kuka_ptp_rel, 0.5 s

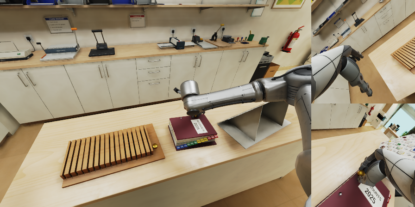R joints 77 67 -93 117 58 -94 141, 619 -349 82, 1 1 -100, 35 -93 -1, 16, tips 16 33 134, 26 66 135, 7 66 135, -11 46 60. L joints 0 84 45 129 91 -99 35, 429 499 378, 0 0 -100, -100 -1 0, 104, tips 9 10 133, 25 -112 135, 6 -113 135, -11 -113 131. Torso joints 733. Base. Head -12 38. Camera 138 -17 585, 77 -17 -62, -21 -98 0

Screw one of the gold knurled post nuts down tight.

R: PTP_REL {A1 -0.06, A2 -4.83, A3 3.66, A4 -7.75, A5 12.59, A6 -8.32, A7 15.64}
R: GRIP(1.3)
L: PTP_REL {A1 -0.23, A2 -0.43, A3 0.26, A4 0.38, A5 -0.20, A6 -0.13, A7 0.00}
SET_torso({t1 2.5})
